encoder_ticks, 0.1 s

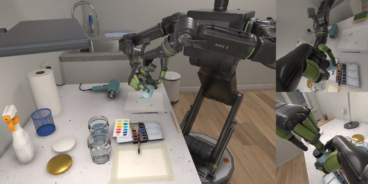R joints 58 48 -67 110 50 -27 86, 527 -35 224, 4 86 -51, 100 1 9, 20, tips 16 21 124, 16 66 125, 6 46 62, -10 43 56, -22 42 51. L joints 88 22 -76 77 111 -67 -47, 517 -27 273, 9 -12 -99, 12 99 -11, 32, tips 15 -14 125, 15 -79 126, 7 -44 74, -10 -40 66, -22 -39 60. Torso joints 400. Camera 1053 384 565, -65 -60 -47, -67 74 -2
2709,2595,1281,3296,2620,1740,3031,20,16,21,124,16,66,125,6,46,62,-10,43,56,-22,42,51,3052,2297,1187,2923,3315,1282,1516,32,15,-14,125,15,-79,126,7,-44,74,-10,-40,66,-22,-39,60,400

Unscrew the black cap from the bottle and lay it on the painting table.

2709,2595,1282,3297,2620,1739,3031,5,16,39,120,18,50,120,6,44,63,-11,43,56,-22,42,51,3052,2297,1187,2924,3314,1282,1516,33,15,-13,125,15,-80,126,7,-44,74,-10,-41,66,-21,-39,59,400
